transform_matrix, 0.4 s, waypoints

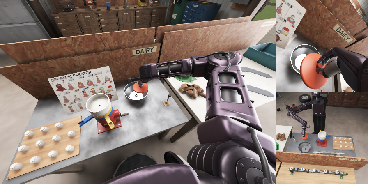R 523 -174 243, 0 0 -100, 97 -23 0, 10, tips 12 28 104, 21 50 105, 6 50 105, -8 35 47, -18 35 43. Base. Head -18 50. Camera 124 -27 682, 61 -20 -77, -31 -95 0
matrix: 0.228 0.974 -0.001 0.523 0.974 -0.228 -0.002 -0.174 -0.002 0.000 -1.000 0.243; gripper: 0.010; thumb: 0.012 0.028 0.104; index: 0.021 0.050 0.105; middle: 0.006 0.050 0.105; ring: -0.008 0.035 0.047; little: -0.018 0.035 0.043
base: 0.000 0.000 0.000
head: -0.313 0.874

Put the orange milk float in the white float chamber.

matrix: -0.029 1.000 0.002 0.505 1.000 0.029 -0.003 -0.082 -0.003 0.002 -1.000 0.282; gripper: 0.000; thumb: 0.014 0.038 0.101; index: 0.019 0.044 0.103; middle: 0.005 0.044 0.103; ring: -0.009 0.036 0.047
